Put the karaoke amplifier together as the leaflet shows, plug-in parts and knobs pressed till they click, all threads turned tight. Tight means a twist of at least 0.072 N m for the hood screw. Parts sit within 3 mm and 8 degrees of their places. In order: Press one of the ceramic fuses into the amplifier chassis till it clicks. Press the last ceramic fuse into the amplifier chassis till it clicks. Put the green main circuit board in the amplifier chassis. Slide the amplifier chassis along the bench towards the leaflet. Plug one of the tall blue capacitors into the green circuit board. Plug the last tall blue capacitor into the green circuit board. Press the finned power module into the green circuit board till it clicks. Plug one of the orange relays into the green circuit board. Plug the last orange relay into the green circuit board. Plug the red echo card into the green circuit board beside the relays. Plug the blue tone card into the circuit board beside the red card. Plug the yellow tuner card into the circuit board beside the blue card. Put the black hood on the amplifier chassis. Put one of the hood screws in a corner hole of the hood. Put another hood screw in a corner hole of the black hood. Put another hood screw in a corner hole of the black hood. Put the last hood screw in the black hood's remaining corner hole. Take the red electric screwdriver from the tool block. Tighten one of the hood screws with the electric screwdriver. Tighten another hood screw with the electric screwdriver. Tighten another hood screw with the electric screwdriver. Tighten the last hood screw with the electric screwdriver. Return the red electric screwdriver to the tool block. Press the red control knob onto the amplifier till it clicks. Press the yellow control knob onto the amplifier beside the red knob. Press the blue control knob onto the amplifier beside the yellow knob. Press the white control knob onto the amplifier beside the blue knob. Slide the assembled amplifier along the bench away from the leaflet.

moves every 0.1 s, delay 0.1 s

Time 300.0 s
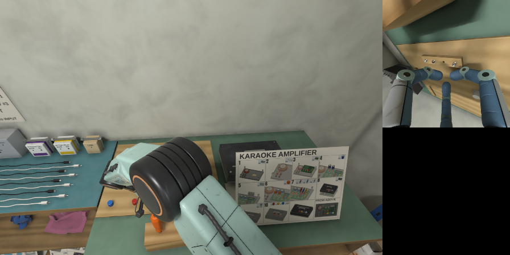C542 R473675349540589519432515572016t500484633i514508633m486508632e499560295

R501499500500532525500
R501500501498530522500
R501500501496528520500
R501500501495522515500
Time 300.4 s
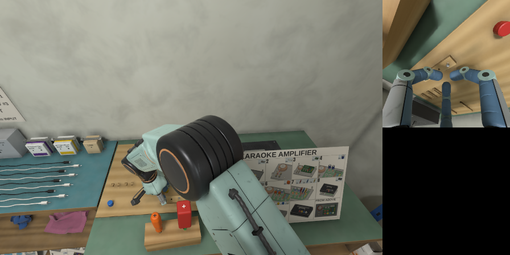C542 R472675349513599506471498596017t500484633i514508633m486508632e509553299

R500501501496515510500
R500507500498508506500
R500511499499503502500
R500508500
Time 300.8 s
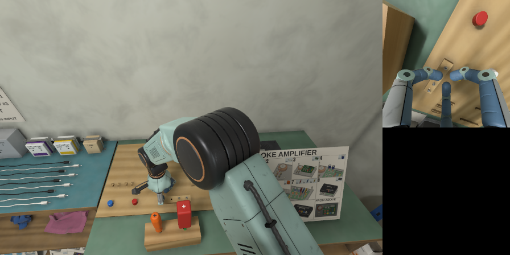C542 R472676349500600501490499600017t500484633i514508633m486508632e511553301

hold
hold
hold
R501508500
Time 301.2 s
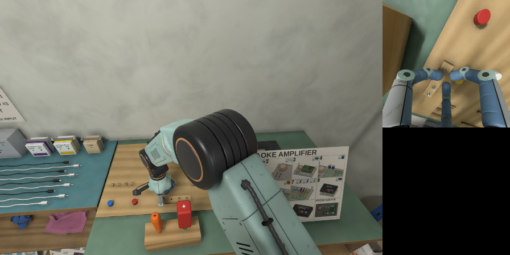C542 R472678349500600500490500600017t500484633i514508633m486508632e511554301

R501516500
R501517500
R501512501
R501509500
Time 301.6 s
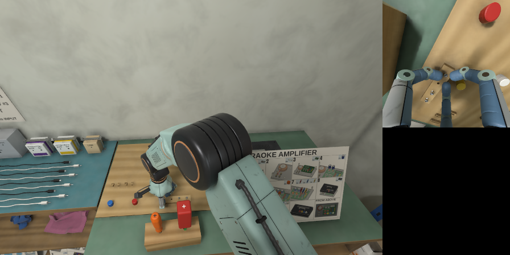C542 R473684349500600500490500600017t500484633i514508633m486508632e510558303

R500506500
R499503500
hold
hold
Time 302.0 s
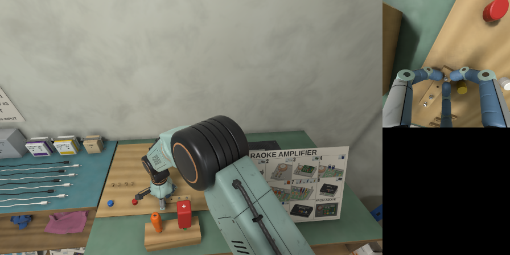C542 R472686349500600500490500600017t500484633i514508633m486508632e510559304

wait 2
R500500499t500506499i496497500m504497500
hold
Rt500505500i496497500m504497500
Rt500504500i495498500m504498500
Rt500504500i495498500m504498500
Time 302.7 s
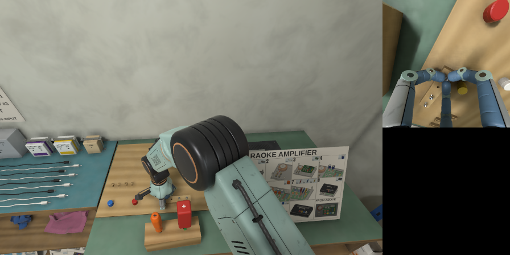C542 R472686349500600500490500600007t500489633i510506633m490506633e510559303

Rt500500499i498499498m502499498
Rt500500498i498498497m503498497
hold
Ri498499498m502499498
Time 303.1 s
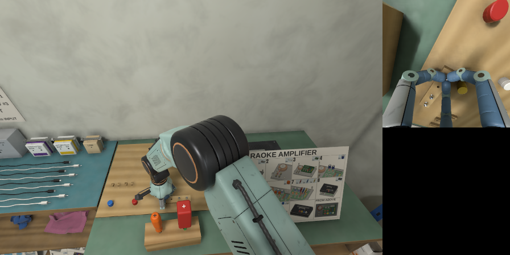C542 R472686349500600500490500600005t500489632i509505632m491505632e510559303

hold
hold
R500497500
R500494500
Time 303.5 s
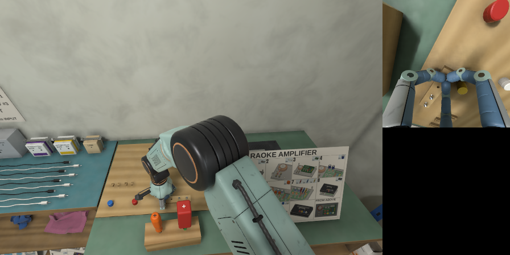C542 R472686349500600500490500600005t500489632i509505632m491505632e510559303

R500493500
R500493500t500501500
R500494500
R500494500
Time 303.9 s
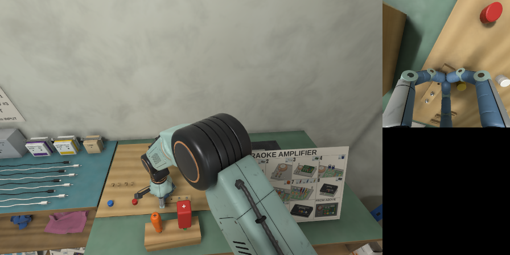C542 R472682349500600500490500600004t500490632i508504631m491505631e511557302

hold
hold
R500500500
hold
R501498501
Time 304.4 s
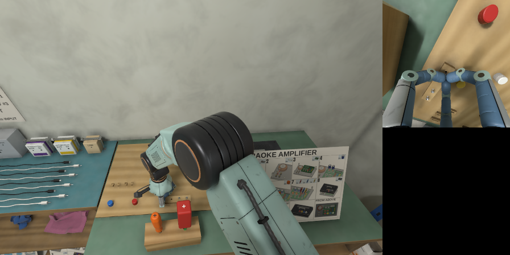C542 R472681349500600500490500600004t500490632i508504631m491505631e511556302

R505492504500501500500
R510484509500503500500
R520481519500507500500
R530482529500510500500
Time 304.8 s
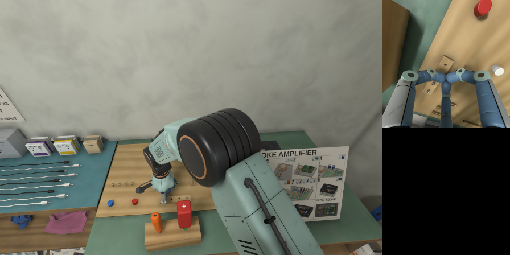C541 R477676354500600500496500600004t500490632i508504631m491505631e515553303

R537484536501512500500
R541487539501513500500
R542489540501513500500
R543491541501513500500t500502499
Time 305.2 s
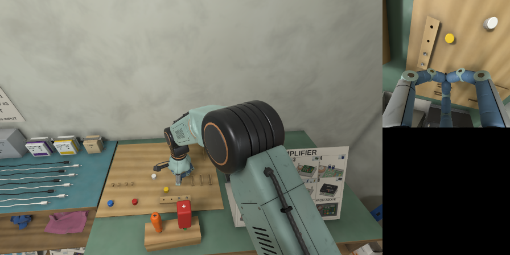C542 R497669373500600501517499599003t500490632i508504631m491505631e525553308

R543492541501514500500
R543493541501514500500
R543495541501514500500t500501499
R543495542502514500500
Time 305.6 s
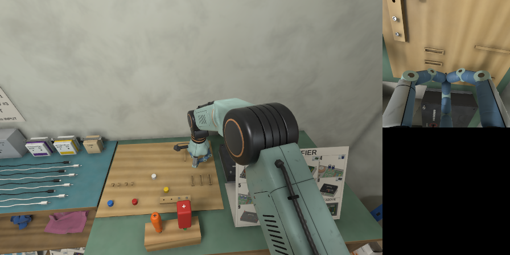C541 R514666389499600502535498594003t500490632i508505631m491505631e535560315

R543496541502514500500
R543496541501514500500
R541497539501513500500
R536498536502512500500
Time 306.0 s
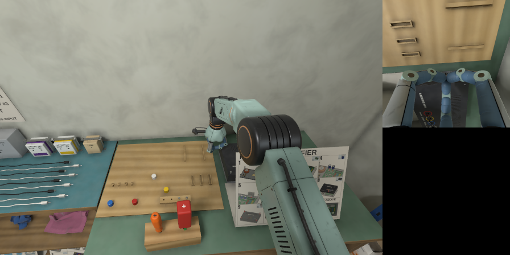C542 R534664408499600504556497583003t500490632i508505631m491505631e544574323

R528499528501509500500
R519501519501506500500
R510506510
R503510503
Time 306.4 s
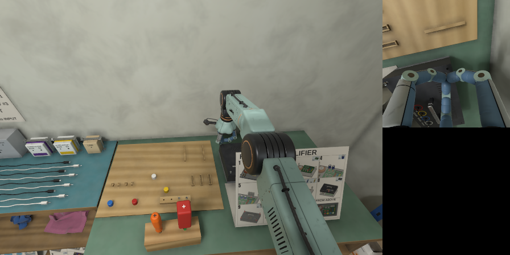C542 R541665415499600504562497578003t500490632i508505631m491505631e549589327

R500508501
hold
hold
hold
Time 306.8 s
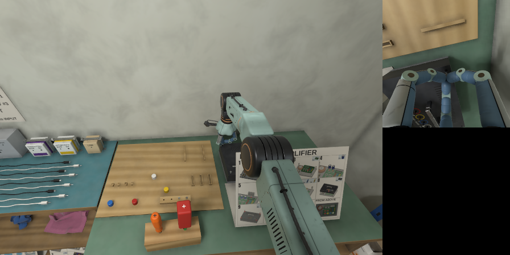C542 R541667416499600505562497579003t500490632i508505631m491505631e549590327

R499503500
R499506500
R499507501501501500500
R500507501
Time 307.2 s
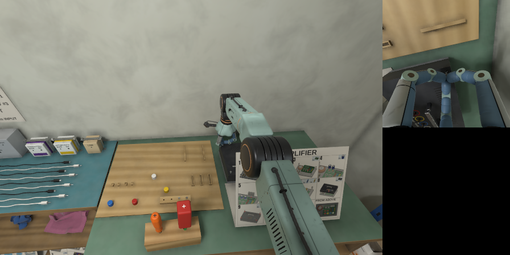C542 R541669416499600506562496578003t500490632i508505631m491505631e549590327

R500506500500500500500
R500506500
R500504500
hold
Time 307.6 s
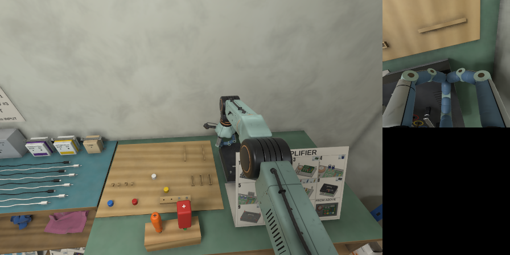C542 R541671416499600505562496578003t500490632i508505631m491505631e549592327

hold
R500502500
R500503500i499500500m501500500
hold
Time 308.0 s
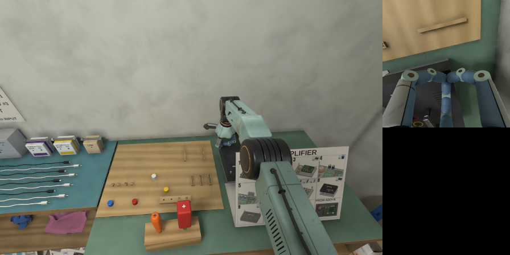C541 R541672416499600505562496578004t500490631i508505632m491505632e549592328

Rt500499500i501501500m499501500
Rt500496500i503502500m497502500
Rt500495500i505502500m495502500
Rt500495500i504502500m496502500
R500500500t500497501i503502501m497501501
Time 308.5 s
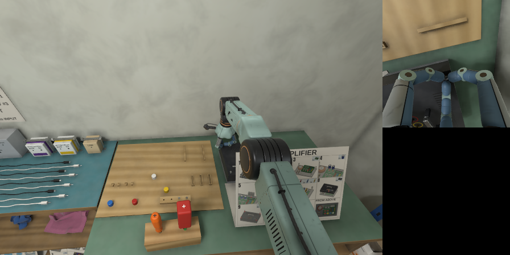C542 R541672416499600505562496578012t500486631i512507632m487507631e549593327

hold
Rt500499501m499501501
hold
Ri501500500
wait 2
R500490500
R499481500
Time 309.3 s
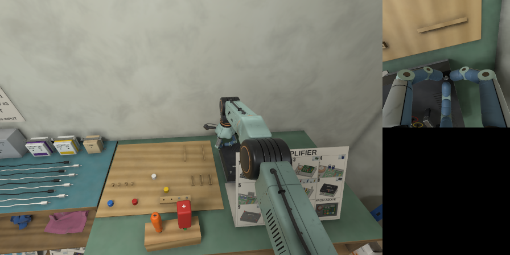C542 R541672416499600505562496578016t500484633i514508632m486508632e549591327

R496483496
R492491490500502500500
R483497479499504500500
R475500468499505500500
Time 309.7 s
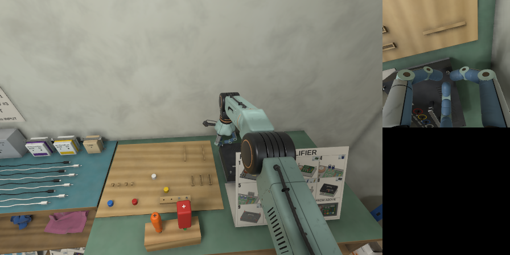C542 R539666413499600505564496577016t500484633i514508632m486508632e546579325

R467502458499507500500
R462503452499508500500
R460504450498508500500
R459504449498508500500
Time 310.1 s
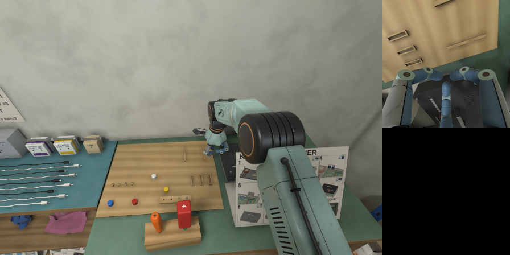C542 R524667394500600504572497570016t500484633i514508632m486508632e539560316

R459505450498508500500
R459507450498508501500
R460508451498509501500
R461509452498509500500
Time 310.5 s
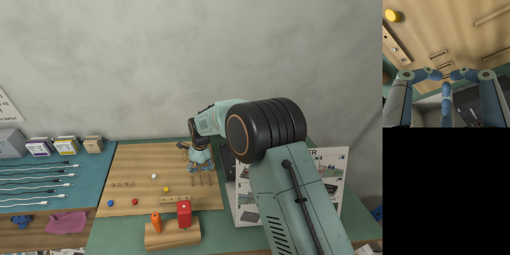C541 R506670372500600503580499560016t500484633i514508632m486508632e529550307

R464511456498507500500
R468513461499506500500
R477513471499505500500
R486513482499503501500
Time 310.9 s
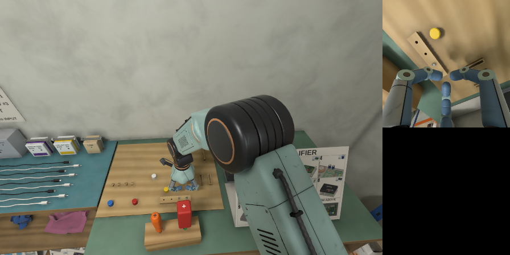C542 R491675353501600501586499551016t500484633i514508632m486508632e521548302

R494508493
R498503498
R500500500
hold
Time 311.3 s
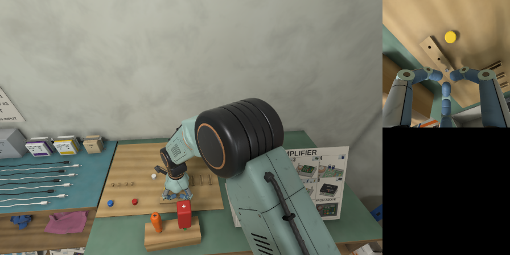C542 R488678350500600500587500549016t500484633i514508632m486508632e520549302

R500501500
R500508500
R501515500
R501516501
R500513501
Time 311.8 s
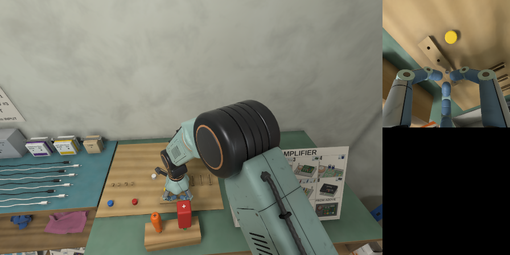C542 R489682350500600500587500550016t500484633i514508632m486508632e519552304

R500509500
R500506500
hold
hold
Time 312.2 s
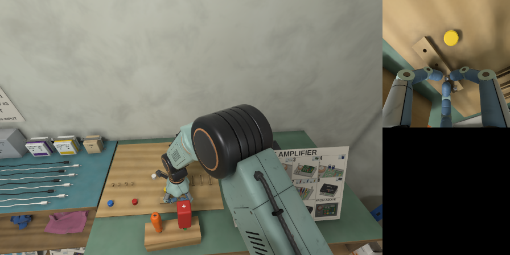C542 R488686350500600500587500550016t500484633i514508632m486508632e518554305

hold
hold
R501500499t500505500i496498500m504498500
hold
Rt500505500i496498500m504497500
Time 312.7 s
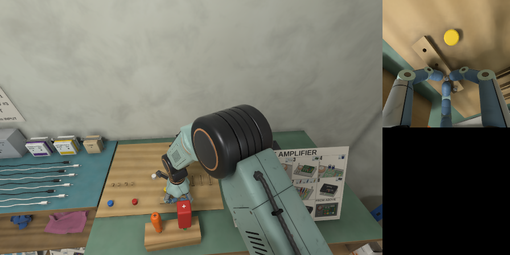C542 R489686350500600500587500550011t500487633i512507632m488507633e518554305

Rt500505500i496498500m504497500
Rt500504500i496498500m504497500
Rt500500499i499500500m501500500
Rt500501498i497498497m503499497
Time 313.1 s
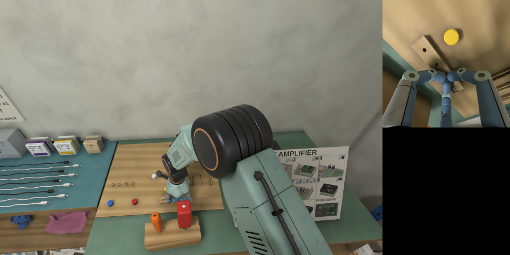C542 R489685350500600500587500550005t500490633i510506633m491505634e518554305

hold
hold
Ri498499499m502499499
hold
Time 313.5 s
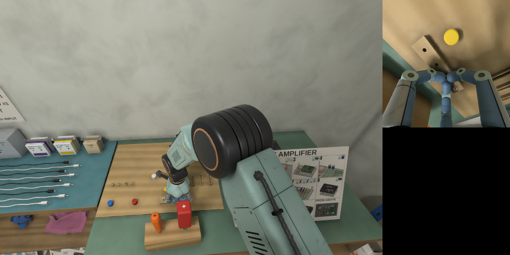C542 R489686350500600500587500550004t500490632i509505632m491505632e518554305

hold
R500497500
R500494500
R500492500m502498499
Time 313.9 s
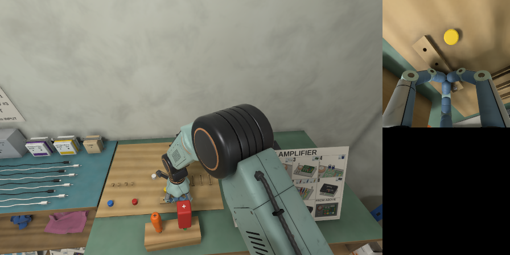C542 R489684350500600500587500550003t500490632i509505632m492505632e519553305

R500491500m502499499
R500489500
R500489500
R500493500
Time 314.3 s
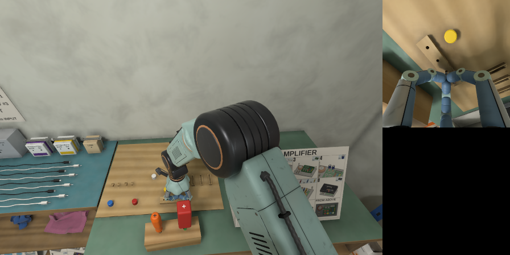C542 R489680350500600500587500550003t500490632i509505632m492505632e520550303

hold
R500500500
hold
R500499501
R504492504500502500500
R509484509500504500500
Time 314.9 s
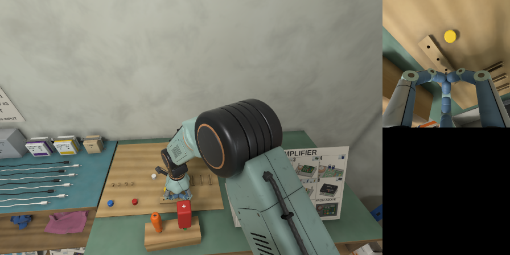C542 R489679350500600500587500549003t500490632i509505632m492505632e520549303

R519480517500508500500
R529480526500511499500
R537483534500514499500
R541485538500516500500
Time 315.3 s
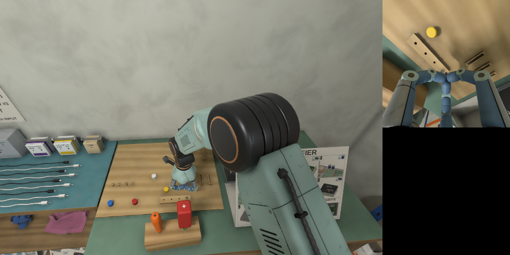C541 R499670360500600500593500537003t500490632i509505632m492505632e528547304

R542488539500517500500
R542490539500517500500
R542492539500517500500
R543492539500517499500
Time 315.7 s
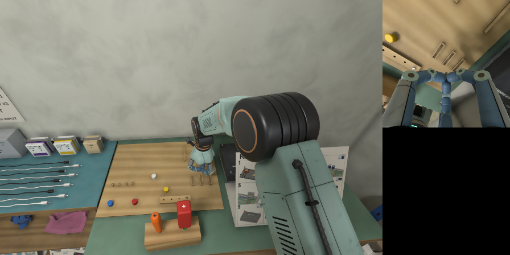C542 R517665377499600500599501512003t500490632i509505632m492505632e538551311

R543493540500517499500
R543494540501517499500
R543495540501517499500
R543496539501517500500
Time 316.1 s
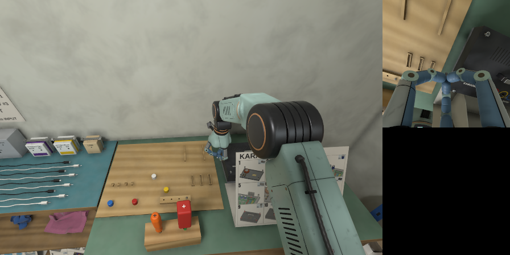C542 R536662394500600499599500486003t500490632i509505632m492505632e547562318

R539497536501515500500
R533498531501513499500
R524499523500510499500
R517500516500507500500
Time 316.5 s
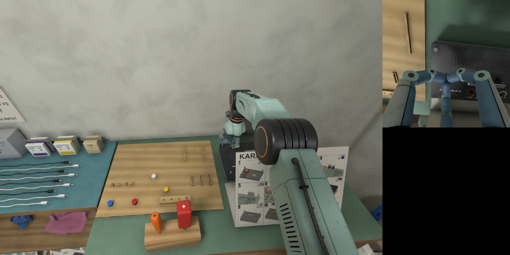C542 R553660410500600499593500463003t500490632i509505632m492505632e555580325

R508500509i498499499
R503500503501501500500
hold
hold
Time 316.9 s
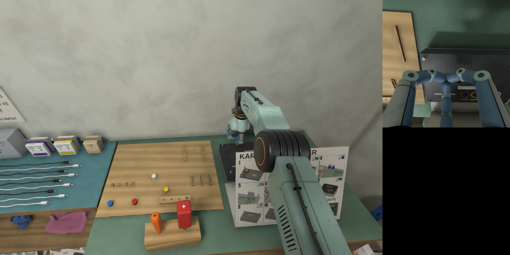C542 R556660412500600500592500460003t500490632i509505632m492505632e556584326

hold
B500497500
B500493500
B501488500
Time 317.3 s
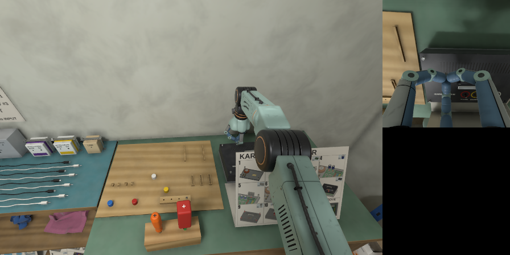C542 R556660412500600500592500460003t500490632i509505632m492505632e557584326

B501482500
B501478500
B501474500
R500500500 B501470500
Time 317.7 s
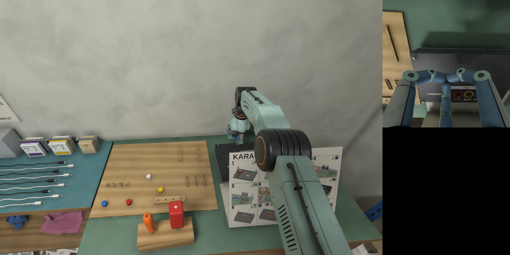C542 R556660412500600500592500460003t500490632i509505632m492505632e558584326

B501468500
B502466499
B502464499
B502463500
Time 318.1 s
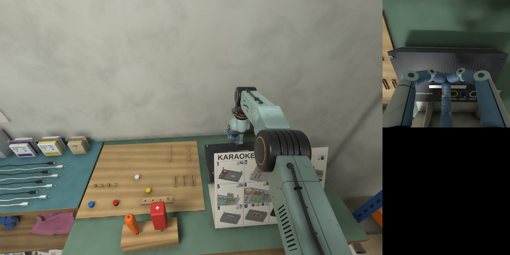C542 R556660412500600500592500460003t500490632i509505632m492505632e556584326

B501464500
B501465500
B501467500
B502469500
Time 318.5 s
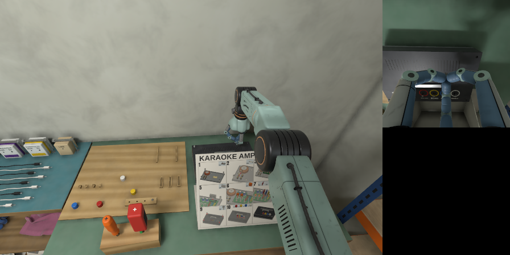C541 R556660412500600500592500460003t500490632i509505632m492505632e558584327

B502472500
B501476500
B501481500
B500485499
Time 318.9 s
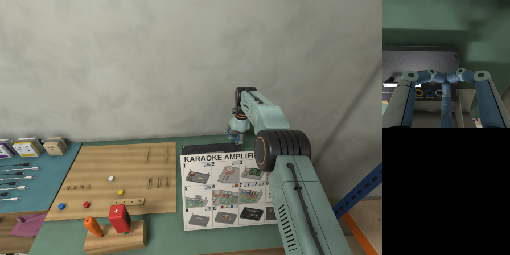C542 R555661412500600500592500460003t500490632i509505632m492505632e555584326

B500490499
B500495500
hold
hold
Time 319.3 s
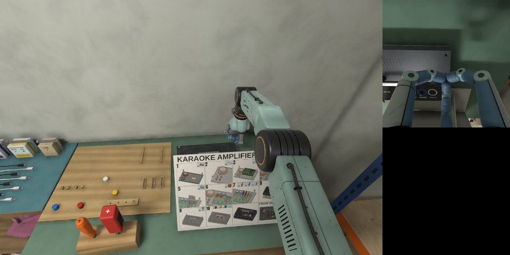C542 R555660412500600500592500460003t500490632i509505632m492505632e556584326

hold
hold
R500501501
R499504508503500500500
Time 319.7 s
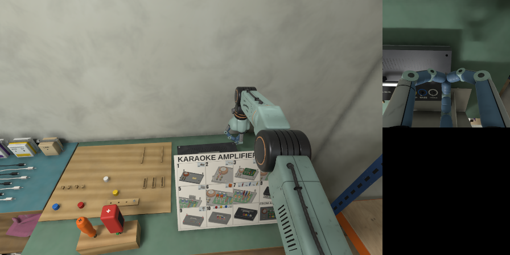C542 R556660412500600500592500460003t500490632i509505632m492505632e556584326

R499508514506500500500
R499513515507500500500
R499516512505500500500i498498499
R500510507503500500500
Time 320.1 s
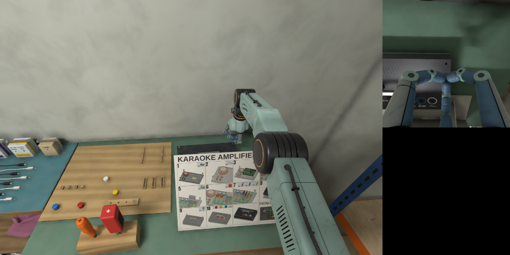C542 R555665418500600507592503460003t500490632i509505632m492505632e556589327

R500504502
hold
R500500500i498499498
hold
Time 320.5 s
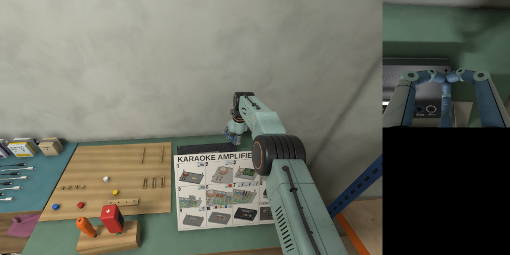C541 R555666419500600509592504460003t500490632i509505632m492505632e556589327

hold
R500503500500500498500
R500506500500500497500
R500508500
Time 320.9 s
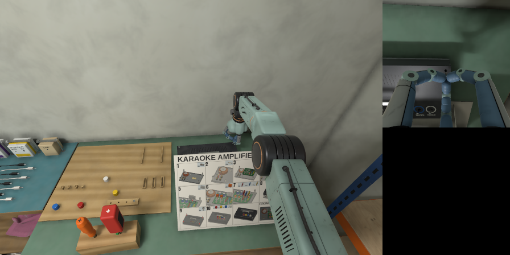C541 R555667419501600509592502460003t500490632i509505632m492505632e555590327

R500507501500500499500
R500506501
R500505500
R500503500
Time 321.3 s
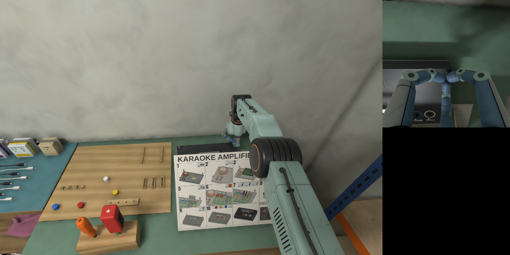C542 R555670419503600509592501460003t500490632i509505632m492505632e555592328

hold
hold
R500499500
R500495499
